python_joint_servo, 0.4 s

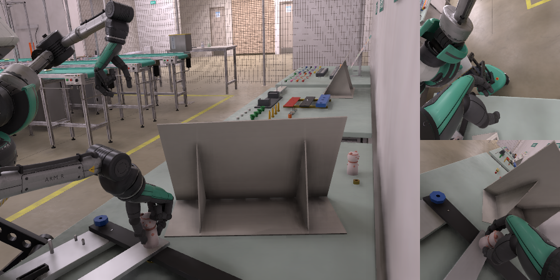R joints 106 73 -104 121 93 -45 -11, 461 -177 64, 0 0 -100, 56 83 -1, 23, tips 14 28 124, 23 66 125, 6 67 125, -10 42 56, -22 42 51. L joints 156 62 -117 108 133 -115 -129, 382 281 306, 35 2 -94, 93 5 35, 45, tips 15 -16 124, 24 -77 125, 6 -76 125, -10 -40 66, -21 -40 59. Torso joints 194. Base. Camera 526 -878 463, 10 95 -29, 99 -12 -6
right.servo_j([1.842, 1.273, -1.809, 2.109, 1.627, -0.790, -0.192])
right.gripper.move(0.023)
right.move_thumb(0.014, 0.028, 0.124)
right.move_index(0.023, 0.066, 0.125)
right.move_middle(0.006, 0.067, 0.125)
right.move_ring(-0.010, 0.042, 0.056)
right.move_little(-0.022, 0.042, 0.051)
left.servo_j([2.720, 1.081, -2.048, 1.883, 2.322, -2.003, -2.253])
left.gripper.move(0.045)
left.move_thumb(0.015, -0.016, 0.124)
left.move_index(0.024, -0.077, 0.125)
left.move_middle(0.006, -0.076, 0.125)
left.move_ring(-0.010, -0.040, 0.066)
left.move_little(-0.021, -0.040, 0.059)
torso.move(0.194)
base.move(0.000, 0.000, 0.000)

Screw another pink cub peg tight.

right.servo_j([1.812, 1.255, -1.798, 2.322, 0.926, -1.018, 0.999])
right.gripper.move(0.008)
right.move_thumb(0.018, 0.051, 0.116)
right.move_index(0.022, 0.055, 0.122)
right.move_middle(0.006, 0.056, 0.120)
right.move_ring(-0.011, 0.043, 0.056)
right.move_little(-0.021, 0.042, 0.051)
left.servo_j([2.721, 1.081, -2.048, 1.884, 2.322, -2.003, -2.252])
